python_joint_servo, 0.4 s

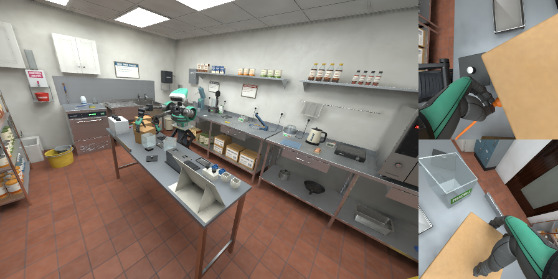R joints 100 17 -86 64 -99 81 -147, 604 -38 1037, -30 -7 -95, 92 23 -31, 93, tips 15 -6 124, 24 103 124, 6 103 125, -10 40 66, -21 39 60. L joints 115 7 -118 99 -72 64 19, 409 -83 918, 26 -53 -81, 36 -72 59, 0, tips 15 -37 125, 22 -54 126, 6 -51 127, -10 -41 57, -22 -41 52. Torso joints 272. Base. Camera 1564 1535 1679, -77 -50 -38, -57 81 9
right.servo_j([1.740, 0.303, -1.494, 1.116, -1.727, 1.410, -2.563])
right.gripper.move(0.093)
right.move_thumb(0.015, -0.006, 0.124)
right.move_index(0.024, 0.103, 0.124)
right.move_middle(0.006, 0.103, 0.125)
right.move_ring(-0.010, 0.040, 0.066)
right.move_little(-0.021, 0.039, 0.060)
left.servo_j([2.009, 0.116, -2.056, 1.723, -1.256, 1.114, 0.335])
left.gripper.move(0.000)
left.move_thumb(0.015, -0.037, 0.125)
left.move_index(0.022, -0.054, 0.126)
left.move_middle(0.006, -0.051, 0.127)
left.move_ring(-0.010, -0.041, 0.057)
left.move_little(-0.022, -0.041, 0.052)
torso.move(0.272)
base.move(0.000, 0.000, 0.000)

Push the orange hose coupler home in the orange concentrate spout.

right.servo_j([1.739, 0.326, -1.495, 1.159, -1.721, 1.426, -2.544])
right.gripper.move(0.081)
right.move_thumb(0.015, -0.005, 0.124)
right.move_index(0.023, 0.087, 0.127)
right.move_middle(0.007, 0.087, 0.126)
left.servo_j([2.000, 0.122, -2.058, 1.683, -1.256, 1.124, 0.301])
left.move_thumb(0.020, -0.079, 0.103)
left.move_index(0.019, -0.032, 0.116)
left.move_middle(0.004, -0.030, 0.113)
left.move_ring(-0.011, -0.043, 0.056)
left.move_little(-0.021, -0.041, 0.052)
